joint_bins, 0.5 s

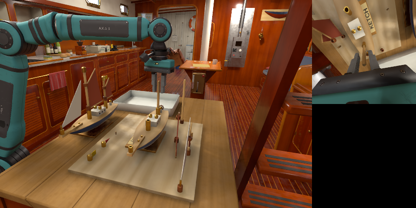R joints -9 12 78 0 89 -64, 776 114 1022, 0 0 -100, -96 29 0, 26. Base. Camera 895 -596 1224, -17 92 -35, 98 18 2

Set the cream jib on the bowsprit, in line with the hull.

133 131 103 131 148 123 52 128 128 128
